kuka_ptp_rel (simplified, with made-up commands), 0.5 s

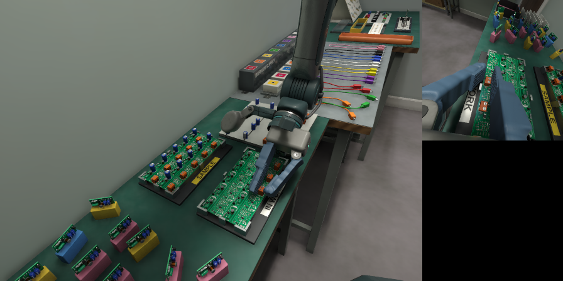R joints -1 69 108 83 58 3, 464 215 38, -8 85 -53, 99 10 1, 14. Torso joints 316. Base. Camera 285 518 424, 57 -57 -59, -75 -65 -9

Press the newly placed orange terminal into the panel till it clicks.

PTP_REL {A1 0.78, A2 -2.23, A3 2.04, A4 -0.89, A5 0.06, A6 0.22}
